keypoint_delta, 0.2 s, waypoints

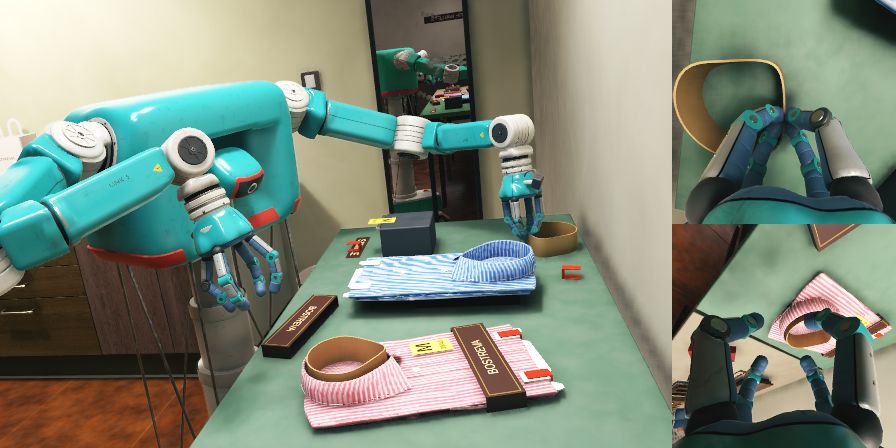R -163 311 807, 30 93 -19, 93 -33 -13, 56, tips 0 -35 123, 35 0 123, 0 35 123, -35 0 123. L 345 413 1227, 3 98 -21, -59 -15 -79, 3, tips 0 8 123, 7 0 124, 0 -8 123, -7 0 123. Base. Camera 1302, -4 27 96, 99 13 0

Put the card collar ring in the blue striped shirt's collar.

R500500500504498499496501501t500500500i500500500m500500500r500500500 L500499500503501503498500496t500490494i483500489m500515491r517500490 B500500500
